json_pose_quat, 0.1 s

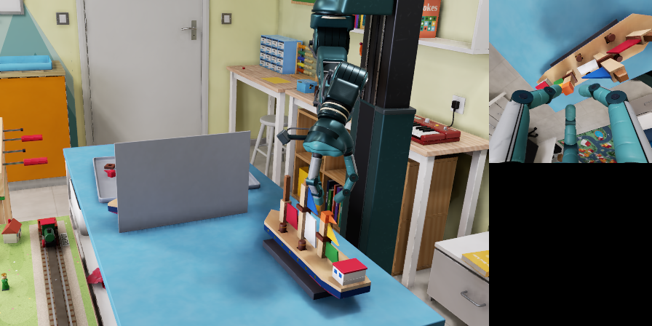R 299 602 201, -1 8 -100, -78 -62 -4, 33, tips 0 -25 153, 21 12 152, -22 12 153. Base. Camera 690 1544 624, -21 -92 -34, -98 21 3
{"arm": {"position": [0.299, 0.602, 0.201], "rotation": [0.033, -0.899, 0.435, 0.023], "gripper": 0.033, "thumb": [0.000, -0.025, 0.153], "index": [0.021, 0.012, 0.152], "middle": [-0.022, 0.012, 0.153]}, "base": [0.000, 0.000, 0.000]}

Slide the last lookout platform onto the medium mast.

{"arm": {"position": [0.314, 0.583, 0.226], "rotation": [0.038, -0.894, 0.447, 0.014], "gripper": 0.044, "thumb": [0.000, -0.030, 0.153], "index": [0.026, 0.015, 0.152], "middle": [-0.026, 0.015, 0.153]}}
